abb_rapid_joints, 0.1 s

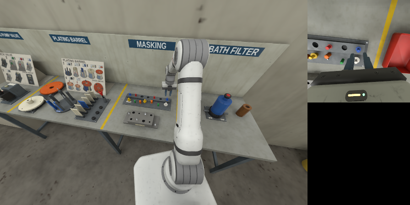R joints 11 35 99 0 47 -1, 600 -103 89, -1 0 -100, -18 -98 0, 26. Torso joints 514. Camera 2 135 694, 65 -13 -75, -19 -98 0
MoveAbsJ [10.8,34.7,99.1,-0.1,46.9,-0.6], vmax, fine, tool0;
g_MoveTo 26.5;
Set_torso [514.2];

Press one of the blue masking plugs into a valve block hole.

MoveAbsJ [10.8,35.4,99.1,-0.1,45.9,0.1], vmax, fine, tool0;
